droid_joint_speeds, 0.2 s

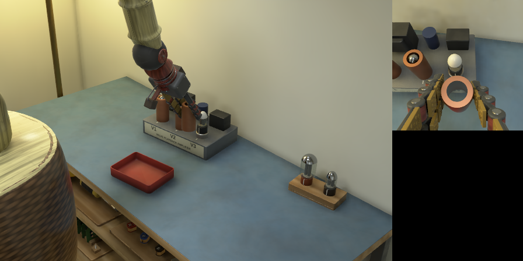R joints 4 28 43 93 -5 -20 3, 682 -36 966, 59 -1 -81, -3 -100 -1, 39. Torso joints 412. Camera -420 -801 1658, 72 49 -49, 56 -83 1

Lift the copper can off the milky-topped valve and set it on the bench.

[0.00, 0.35, 0.18, -0.18, 0.06, -0.34, -0.07, 0.79, 0.000]
